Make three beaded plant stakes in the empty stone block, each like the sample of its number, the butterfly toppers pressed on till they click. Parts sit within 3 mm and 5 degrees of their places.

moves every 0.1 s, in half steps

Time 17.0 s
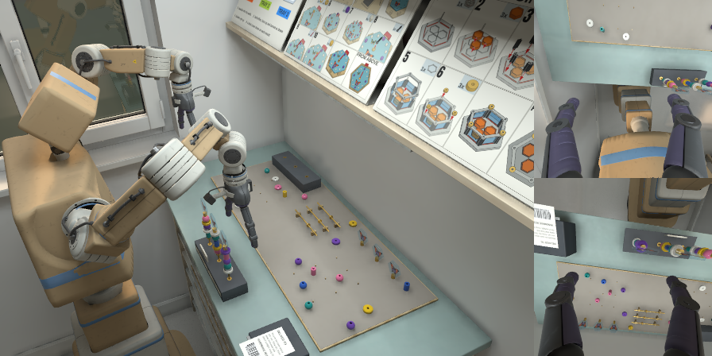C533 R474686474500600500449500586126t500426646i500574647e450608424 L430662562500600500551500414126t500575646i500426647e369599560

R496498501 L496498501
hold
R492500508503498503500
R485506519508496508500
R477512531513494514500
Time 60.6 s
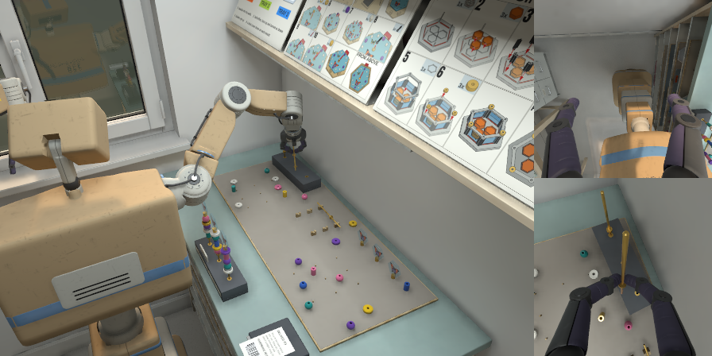C533 R514711614503585553600495502001t500490646i500508646e467632552 L317669536500600500590500543126t500575646i500426647e313603471

R484482546532510505500e496496499
R487486540530510503500e498496500
R491494529528508503500e499504504
R495504517526506502500e503514507
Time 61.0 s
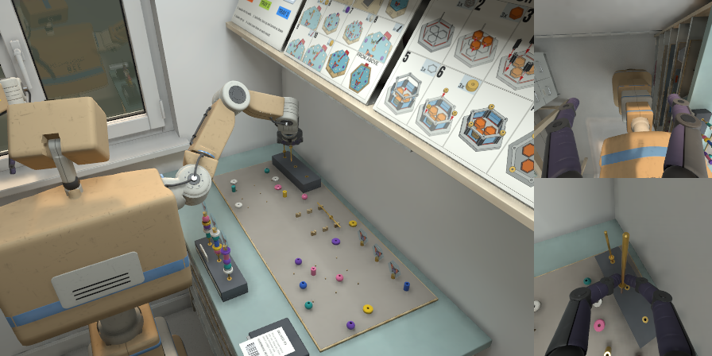C533 R512709623505572570600498495001t500490646i500508646e466631552 L316669536500600500590500543126t500575646i500426647e313602471

R503514507522506502500e509518506
R505518497518506501500e513518504
R503516494514504500500
R501510494510502500500
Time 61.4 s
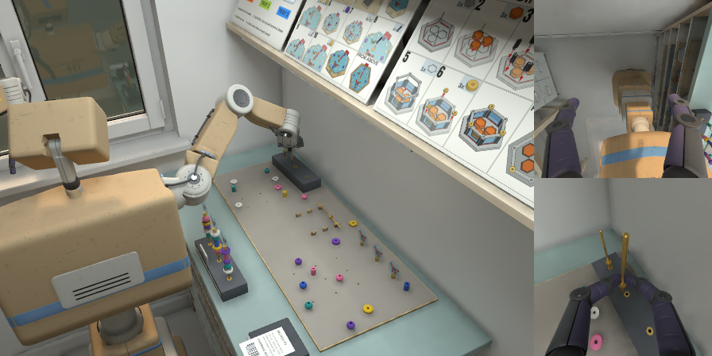C533 R513713624507563578600500491001t500490646i500508646e468634553 L317669536500600500590500543126t500575646i500426647e313602471

R501502496
hold
hold
hold
hold
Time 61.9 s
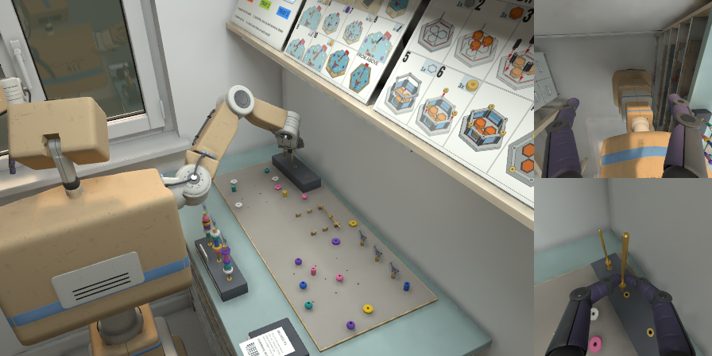C533 R513714624507562578600500491001t500490646i500508646e469635553 L317669536500600500590500543126t500575646i500426647e313602471

R509504495
R517512495
R515514496
R507512497
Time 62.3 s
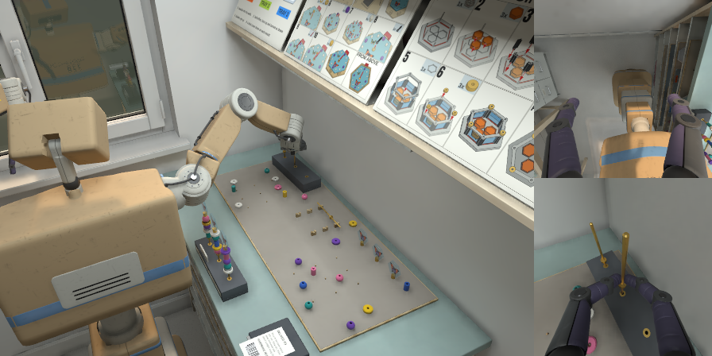C533 R516716624507562578600500491001t500490646i500508646e472637553 L317669536500600500590500543126t500575646i500426647e313602471

R501512496
R499510496
R499504496
hold
